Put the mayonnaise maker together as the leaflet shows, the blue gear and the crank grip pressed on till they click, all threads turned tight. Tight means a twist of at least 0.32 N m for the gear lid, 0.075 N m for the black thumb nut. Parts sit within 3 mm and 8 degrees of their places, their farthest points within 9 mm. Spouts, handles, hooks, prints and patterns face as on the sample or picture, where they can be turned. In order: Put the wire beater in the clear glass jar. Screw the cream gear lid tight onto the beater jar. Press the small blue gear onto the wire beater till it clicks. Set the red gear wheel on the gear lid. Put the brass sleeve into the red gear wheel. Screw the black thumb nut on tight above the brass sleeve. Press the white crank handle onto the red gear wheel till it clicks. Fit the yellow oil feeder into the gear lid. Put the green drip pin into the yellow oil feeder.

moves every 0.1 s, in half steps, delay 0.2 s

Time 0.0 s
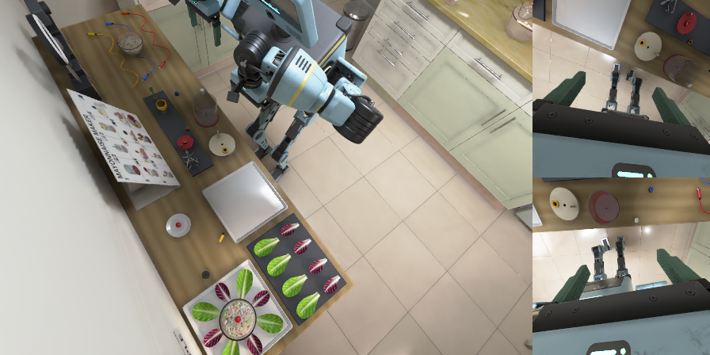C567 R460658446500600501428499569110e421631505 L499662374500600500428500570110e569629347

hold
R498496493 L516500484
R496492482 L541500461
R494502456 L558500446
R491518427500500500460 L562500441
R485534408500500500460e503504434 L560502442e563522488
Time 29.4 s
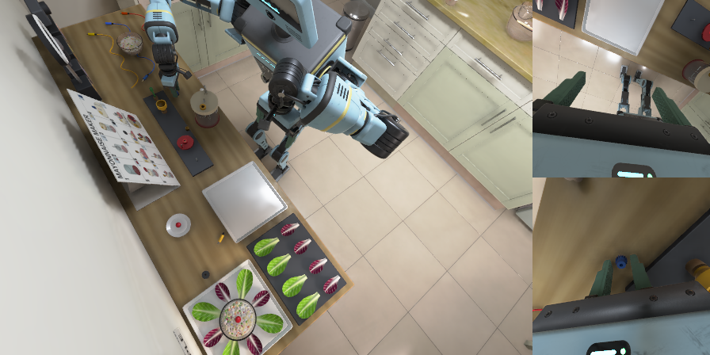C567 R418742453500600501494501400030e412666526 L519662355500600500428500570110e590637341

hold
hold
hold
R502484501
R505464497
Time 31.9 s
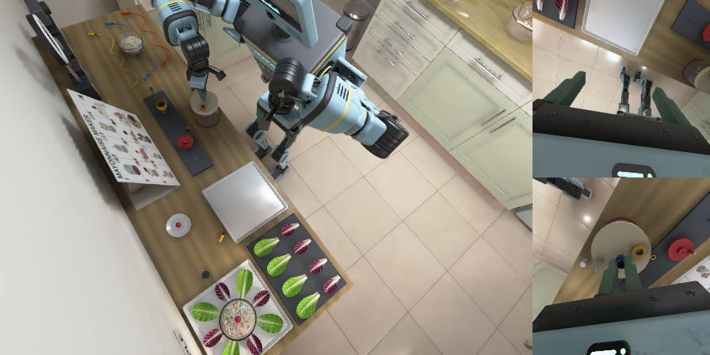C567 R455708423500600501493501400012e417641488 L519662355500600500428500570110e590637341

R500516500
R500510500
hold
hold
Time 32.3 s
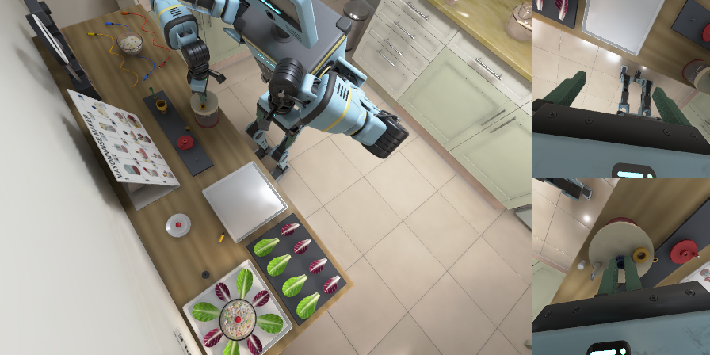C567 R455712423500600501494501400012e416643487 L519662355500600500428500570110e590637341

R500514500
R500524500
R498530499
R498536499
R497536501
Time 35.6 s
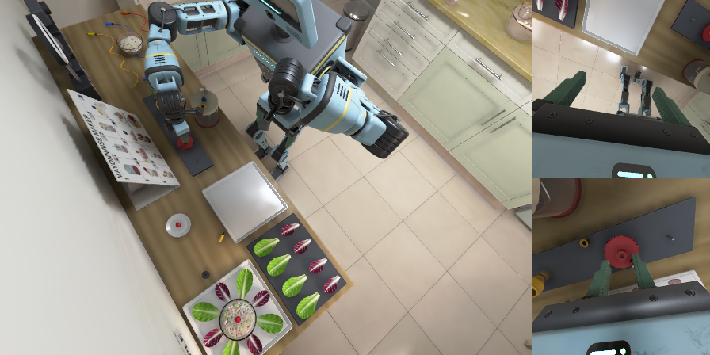C567 R437728386500600501551501414036e422660460 L519662355500600500428500570110e590637341

hold
R500502500
R502512501500498500500
R501522503
R499530502e501506496
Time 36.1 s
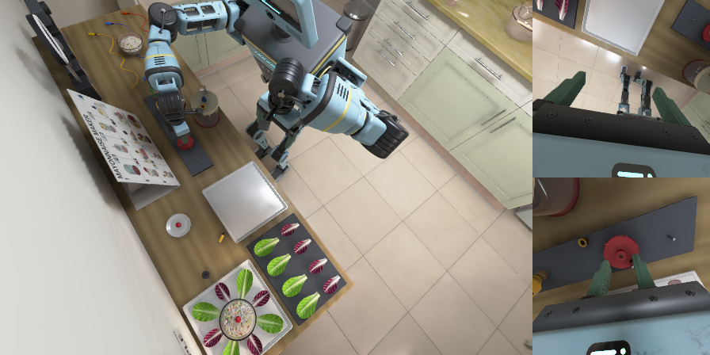C567 R436729385500600501552501414036e422661460 L519662355500600500428500570110e590637341

R498530499e501508496
R501522498
R501520503
hold
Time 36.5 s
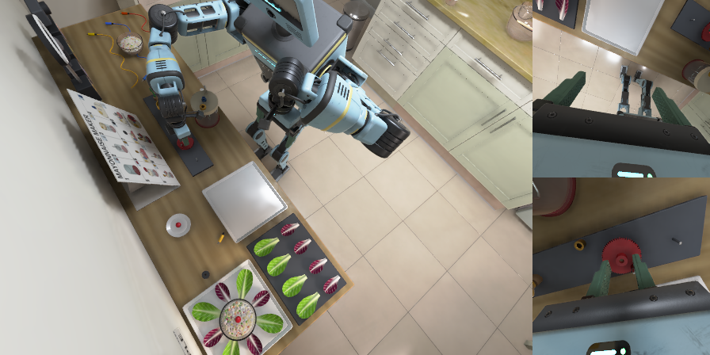C567 R436734385500600501553500415036e422662459 L519662355500600499428500570110e590636341

hold
hold
R501500498500500500464
hold
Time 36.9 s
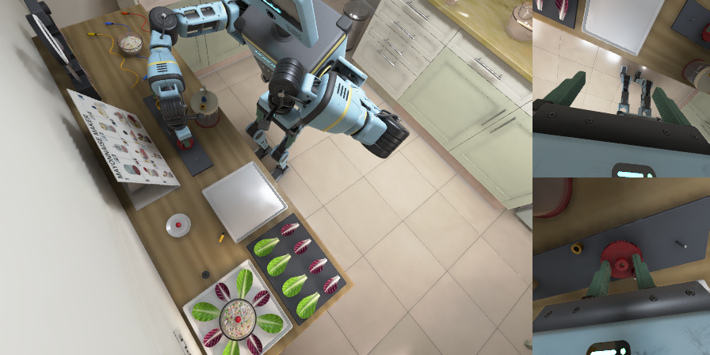C567 R437737386500600501553501415036e422664459 L519662355500600500428500570110e590636341

hold
hold
hold
hold
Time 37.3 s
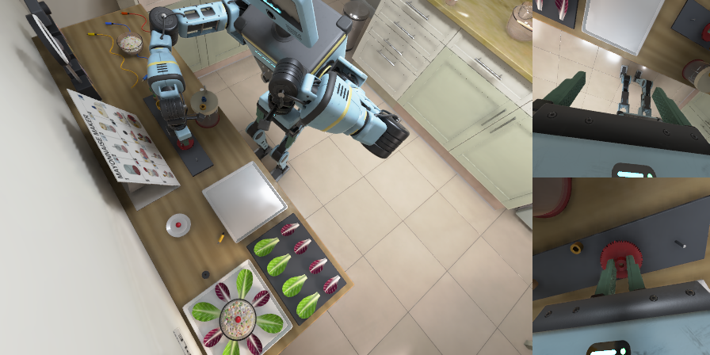C567 R437737386500600501553501415018e422664459 L519662355500600500428500570110e590636341

R500476500
R499454502500498500500
R501450504500486500500
R504458508500474500500
R504460512500466500500
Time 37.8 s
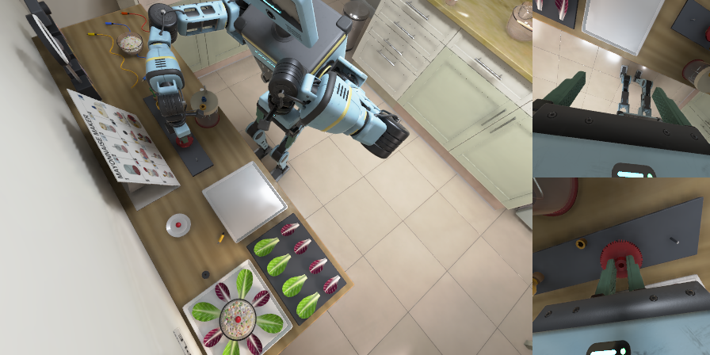C567 R437730386500600501554501416018e422661459 L519662355500600500428500570110e590636341

R507460517500464500500
R509460522500462500500
R510462527500462500500
R511466531502462501500
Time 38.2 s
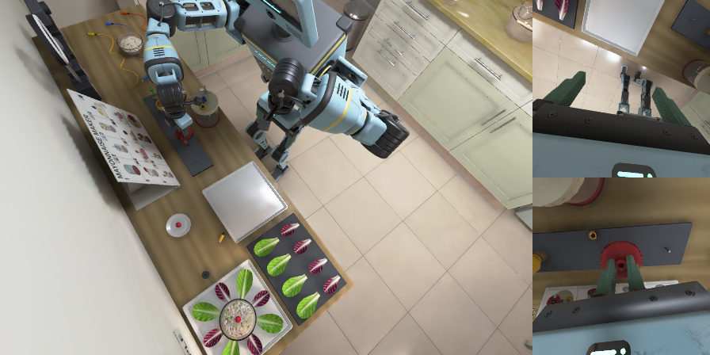C567 R438721389500600500574500433018e421657462 L519662355500600500428500570110e590636341

R512468532502462501500
R512470532501464498500
R512470534501464498500
R513472536500462500500e492484529
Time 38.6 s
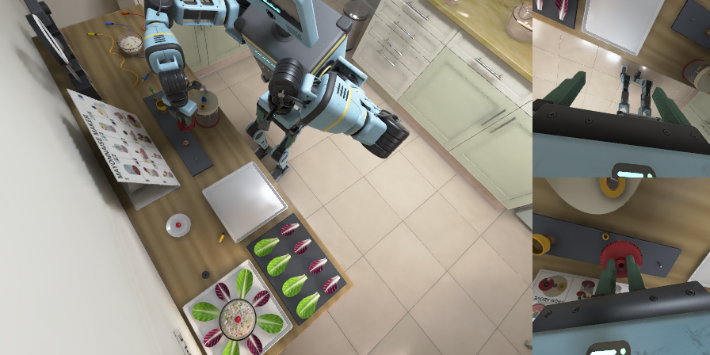C567 R440714395499600501590501457018e419654468 L519662355500600500428500570110e590636341

R515474537500462500500e495482526
R515474537500462500500
R515474537500462500500
R514476539502464501500
